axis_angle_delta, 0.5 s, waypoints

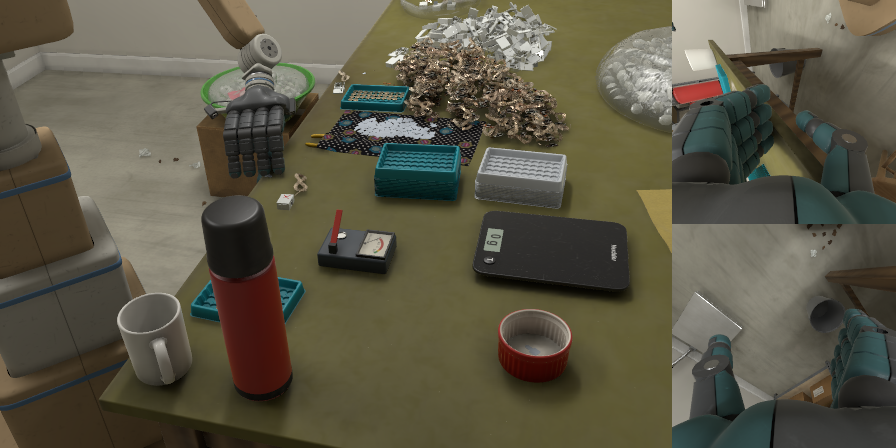R 662 -241 872, 0 0 -100, 0 100 0, 156, tips 0 -96 181, 43 93 184, 14 93 184, -14 93 184, -43 93 184. L 114 429 733, 72 -39 -57, -48 32 -82, 35, tips 0 32 180, 43 -29 184, 14 -29 184, -14 -29 184, -43 -29 184. Camera 1270 36 1413, -75 35 -56, 47 88 -7

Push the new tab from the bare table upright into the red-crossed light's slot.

right position: 0.0 0.0 0.0; rotation: 0.75 -0.66 -0.03 0.1
left position: -0.1 0.3 -0.1; rotation: -0.02 0.12 -0.99 5.6; gripper: 3.3; thumb: 0.0 0.0 0.0; index: 0.0 0.1 0.0; middle: 0.0 0.0 -0.1; ring: 0.0 0.3 0.0; little: 0.0 0.1 0.0
